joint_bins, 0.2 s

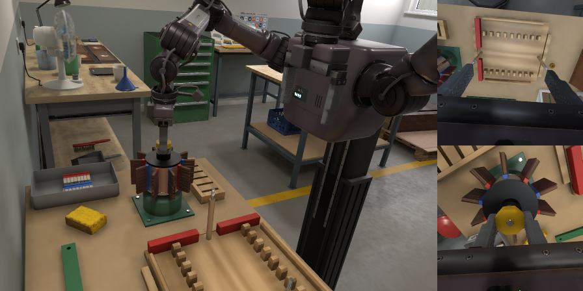R joints 115 19 -115 83 -76 26 173, 541 -95 217, 0 0 -100, 35 94 0, 40. L joints -3 146 35 115 -78 60 143, 375 239 424, 0 0 -100, 0 100 0, 110. Torso joints 779. Base. Camera 812 688 609, -45 -79 -43, -89 46 9

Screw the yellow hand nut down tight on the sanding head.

128 128 128 128 128 128 128 117 128 128 128 128 128 128 128 255 128 128 128 128
